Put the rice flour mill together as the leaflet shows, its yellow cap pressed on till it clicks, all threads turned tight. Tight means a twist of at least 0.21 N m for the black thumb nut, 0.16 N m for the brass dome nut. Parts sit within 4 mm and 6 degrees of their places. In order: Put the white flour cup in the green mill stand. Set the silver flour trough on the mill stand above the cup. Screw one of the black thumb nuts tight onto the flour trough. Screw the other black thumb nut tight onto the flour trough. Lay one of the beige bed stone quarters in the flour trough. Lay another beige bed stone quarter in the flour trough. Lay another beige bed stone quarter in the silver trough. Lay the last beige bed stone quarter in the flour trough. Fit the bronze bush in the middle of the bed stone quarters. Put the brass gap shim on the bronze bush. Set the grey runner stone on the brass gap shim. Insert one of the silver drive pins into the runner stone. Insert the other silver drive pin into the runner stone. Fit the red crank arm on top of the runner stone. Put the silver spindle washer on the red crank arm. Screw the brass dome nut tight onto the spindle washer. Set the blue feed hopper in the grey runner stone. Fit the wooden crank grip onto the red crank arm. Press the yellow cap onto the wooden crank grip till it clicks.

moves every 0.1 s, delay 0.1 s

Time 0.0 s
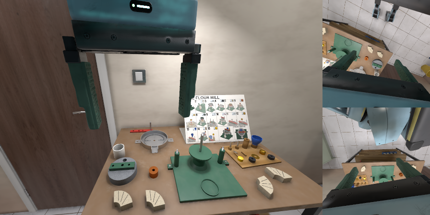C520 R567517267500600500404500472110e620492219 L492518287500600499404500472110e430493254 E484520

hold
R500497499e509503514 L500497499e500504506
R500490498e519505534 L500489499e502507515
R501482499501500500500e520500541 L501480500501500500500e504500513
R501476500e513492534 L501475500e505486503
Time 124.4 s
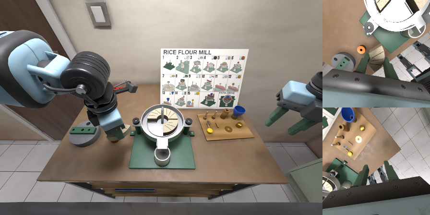C547 R584572298502600500586499448044e640532246 L464585303499600503548503412040e390520285 E500547

L524489507500532500500e519498511
L524488507501533500500e518498510
L524489507501533500500e519497509
L524489508501532500500
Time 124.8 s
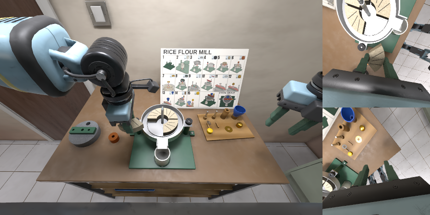C547 R584572298502600500586499448044e640532246 L474580306500600504500504400040e399519289 E500547

L524488508501532499500
L524489507500532500500
L523490507500531500500
L519494506501526500500
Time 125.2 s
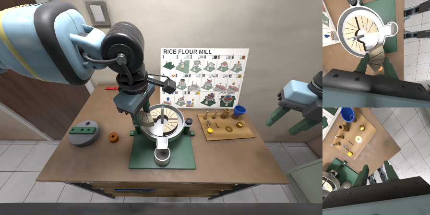C547 R584572297502600500586499448044e640532246 L485575309503600503453504412040e408518293 E500547

L513499504501519500500
L507503502501511500500
L503505501
hold
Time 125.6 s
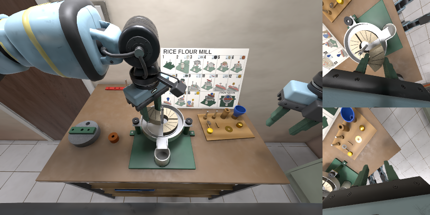C547 R584572297502600500586499448044e640532246 L491574311504600503429505429040e413520296 E500547

hold
hold
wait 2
L500508501499500500500e499500500
L500517502
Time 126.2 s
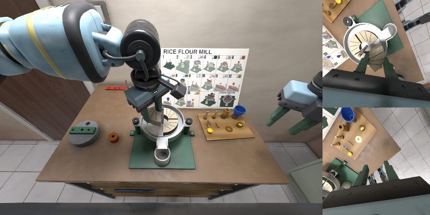C547 R584572297502600500586499448044e640532246 L491575311504600503429505430040e413520296 E500547

L501523502499501500500
L501526502500502500500
L502523502
L502518501500501499500
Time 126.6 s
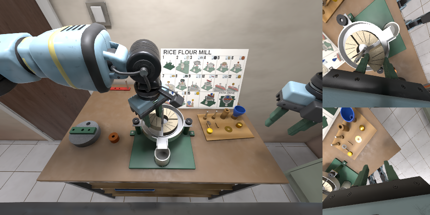C547 R584573298502600500586499448044e640532246 L491585312504600502428504431040e414525297 E500547

L501512501
L500507501
hold
hold
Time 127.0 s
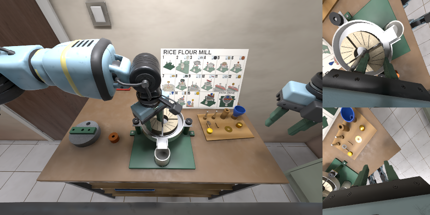C547 R584573298502600500586499448044e640532246 L492591313505600502428505431040e414529298 E500547

hold
L501502500
L501504500
L500505500
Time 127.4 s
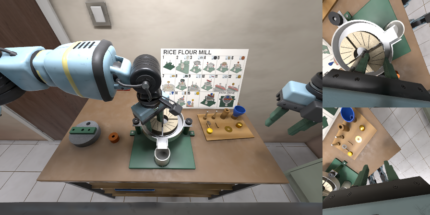C547 R584573298502600500586499448044e640532246 L492592313504600502428505431040e414529298 E500547

L500505500
hold
hold
hold
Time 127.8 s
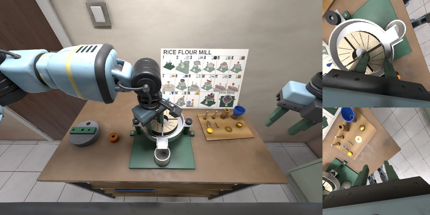C547 R584573298502600500586499448044e640532246 L492594313504600502428505431040e414530299 E500547

L500500500500500500510
L500500500500500500504
hold
hold
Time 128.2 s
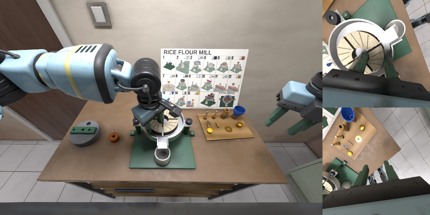C547 R584572298502600500586499448044e640532247 L492594313505600502428505431044e414530299 E500547

hold
hold
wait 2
L500491499
L499481499
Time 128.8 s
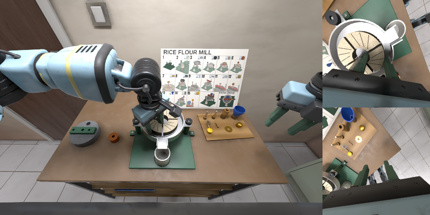C547 R584573298502600500586499448044e640532246 L492594313504600502428505431044e414530299 E500547

L497471498
L493467497500498501503
L483478498499488501500e486485493
L473496500499477500500e477492490
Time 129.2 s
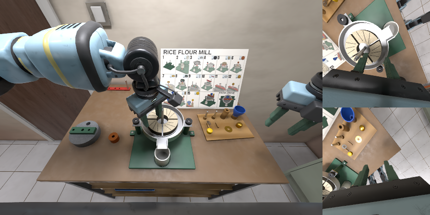C547 R584572298502600500586499448044e640532246 L490581312504600502430504429047e413525297 E500547

L466507501498471500500
L462511502498468500504
L461514502499467501500
L461514502499466501503
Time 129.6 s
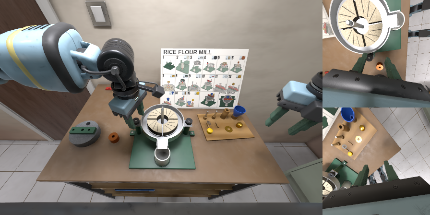C547 R584572298502600500586499448044e640532246 L475584312503600501468502405051e401524292 E500547

L462513501499466500500e471504484
L461513501498466500500e471504482
L461512502499467501500e473505481
L463513502499468501504e475507482
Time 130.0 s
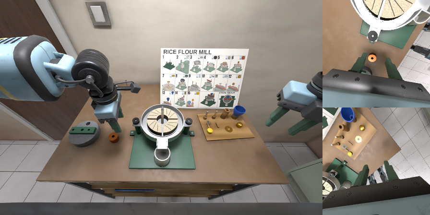C547 R584572298502600500586499448044e640532246 L458590312501600501519500402054e388526285 E500547

L472513501499475500500e483506486
L481512501499484500500e489506491
L491510501500492501500
L497508500
